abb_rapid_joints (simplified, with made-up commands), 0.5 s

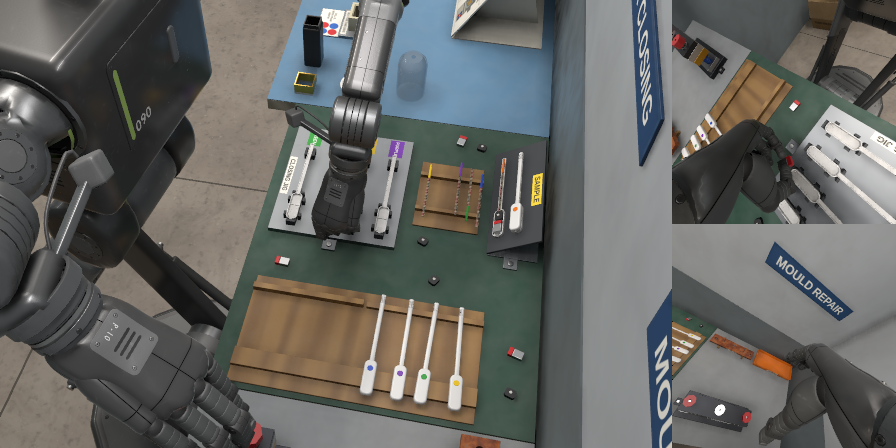R joints 41 111 -10 125 104 -74 31, 311 -383 494, 0 0 -100, 100 0 0, 96, tips 15 -12 123, 21 106 124, 4 106 125, -13 107 122, -28 104 102. L joints 63 48 -107 121 58 -56 -18, 249 161 51, 5 38 -92, 13 91 39, 3, tips 18 -33 106, 19 -58 108, 6 -44 65, -10 -42 58, -22 -41 53. Torso joints 381. Base. Camera 532 -590 1102, -22 56 -80, 93 35 0
T_ROB_R: MoveAbsJ [40.8,111.0,-9.8,125.4,104.5,-73.6,30.8], v10, fine, tool0;
T_ROB_R: g_MoveTo 96.0;
T_ROB_R: Set_thumb [14.9,-12.0,123.1];
T_ROB_R: Set_index [21.1,105.6,124.2];
T_ROB_R: Set_middle [3.9,106.3,125.3];
T_ROB_R: Set_ring [-12.5,106.7,121.6];
T_ROB_R: Set_little [-28.2,104.4,102.2];
T_ROB_L: MoveAbsJ [62.8,48.4,-106.9,121.0,57.8,-56.2,-17.8], v10, fine, tool0;
T_ROB_L: g_MoveTo 3.0;
T_ROB_L: Set_thumb [17.8,-33.3,106.4];
T_ROB_L: Set_index [18.8,-58.2,108.3];
T_ROB_L: Set_middle [6.4,-44.4,64.8];
T_ROB_L: Set_ring [-10.4,-42.0,57.6];
T_ROB_L: Set_little [-21.7,-41.2,52.6];
Set_torso [380.7];
Set_base [0.0,0.0,0.0];

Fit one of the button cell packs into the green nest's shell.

T_ROB_R: MoveAbsJ [40.7,111.0,-9.6,125.3,104.5,-73.6,30.8], v10, fine, tool0;
T_ROB_L: MoveAbsJ [65.6,49.4,-117.9,118.8,85.3,-50.7,-82.1], v200, fine, tool0;
T_ROB_L: g_MoveTo 0.0;
T_ROB_L: Set_thumb [18.0,-35.7,105.0];
T_ROB_L: Set_index [19.1,-54.9,105.7];
T_ROB_L: Set_middle [6.4,-44.5,64.8];
T_ROB_L: Set_ring [-10.2,-41.8,57.7];
T_ROB_L: Set_little [-21.3,-41.2,52.5];
Set_base [-0.1,0.0,0.0];
